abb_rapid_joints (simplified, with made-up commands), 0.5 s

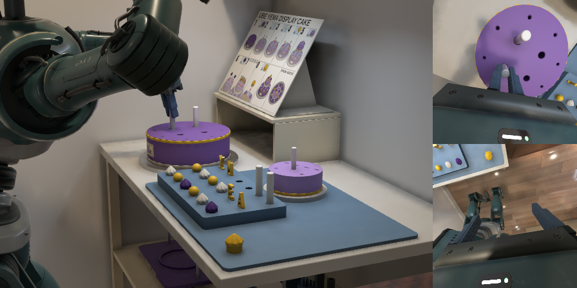R joints 128 69 -76 131 -43 115 -105, 231 -260 375, 0 0 -100, 0 -100 0, 110. L joints 87 77 -90 91 81 -75 31, 487 486 141, 25 8 -97, 27 -96 -1, 15. Torso joints 405. Base. Camera -88 -1372 557, 35 90 -26, 93 -36 -1
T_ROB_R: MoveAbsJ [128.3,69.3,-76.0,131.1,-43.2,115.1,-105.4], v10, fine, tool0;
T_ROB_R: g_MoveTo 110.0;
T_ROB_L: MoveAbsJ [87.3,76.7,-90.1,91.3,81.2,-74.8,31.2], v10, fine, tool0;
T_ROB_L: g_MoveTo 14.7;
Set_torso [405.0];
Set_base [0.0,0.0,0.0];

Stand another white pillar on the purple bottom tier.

T_ROB_L: MoveAbsJ [87.1,76.7,-90.2,91.3,81.1,-74.4,31.4], v10, fine, tool0;
T_ROB_L: g_MoveTo 29.7;
